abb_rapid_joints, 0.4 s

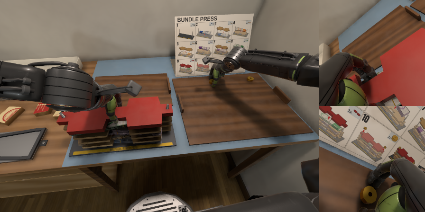R joints 99 53 -118 77 69 -45 56, 618 -398 25, 0 0 -100, 95 -30 0, 46, tips 15 16 124, 24 77 125, 6 77 125, -10 40 66, -21 39 60. L joints 125 33 -114 133 70 -69 101, 396 74 144, 0 -3 -100, -100 7 0, 40, tips 15 -16 124, 24 -70 125, 7 -71 125, -10 -43 56, -22 -42 51. Torso joints 309. Base. Head -10 49. Camera 99 -15 494, 64 -12 -76, -18 -98 0
T_ROB_R: MoveAbsJ [99.4,53.0,-118.2,76.9,69.1,-45.1,55.7], vmax, fine, tool0;
T_ROB_R: g_MoveTo 46.0;
T_ROB_R: Set_thumb [15.1,16.3,124.4];
T_ROB_R: Set_index [23.7,77.4,125.4];
T_ROB_R: Set_middle [6.0,77.2,125.1];
T_ROB_R: Set_ring [-9.6,40.4,66.3];
T_ROB_R: Set_little [-21.3,38.6,60.0];
T_ROB_L: MoveAbsJ [125.2,33.2,-114.1,133.0,70.0,-69.4,100.9], vmax, fine, tool0;
T_ROB_L: g_MoveTo 39.8;
T_ROB_L: Set_thumb [15.5,-15.8,124.3];
T_ROB_L: Set_index [23.9,-70.5,125.4];
T_ROB_L: Set_middle [6.9,-70.7,125.1];
T_ROB_L: Set_ring [-10.3,-43.1,56.0];
T_ROB_L: Set_little [-21.9,-41.6,51.0];
Set_torso [308.9];
Set_base [0.0,0.0,0.0];
Set_head [-10.3,49.2];

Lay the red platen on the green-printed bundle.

T_ROB_R: g_MoveTo 34.1;
T_ROB_R: Set_thumb [15.2,23.2,124.5];
T_ROB_R: Set_index [23.7,70.2,125.4];
T_ROB_R: Set_middle [6.0,70.5,125.1];
T_ROB_R: Set_ring [-9.6,40.5,66.4];
T_ROB_R: Set_little [-21.1,38.5,60.0];
T_ROB_L: MoveAbsJ [125.1,33.3,-114.1,133.0,70.0,-69.4,100.8], vmax, fine, tool0;
T_ROB_L: g_MoveTo 44.3;
T_ROB_L: Set_thumb [15.5,-12.1,124.3];
T_ROB_L: Set_index [23.9,-73.8,125.5];
T_ROB_L: Set_middle [6.7,-74.0,125.4];
T_ROB_L: Set_ring [-10.7,-42.7,55.4];
T_ROB_L: Set_little [-21.2,-40.8,51.7];
Set_base [0.1,0.0,0.0];
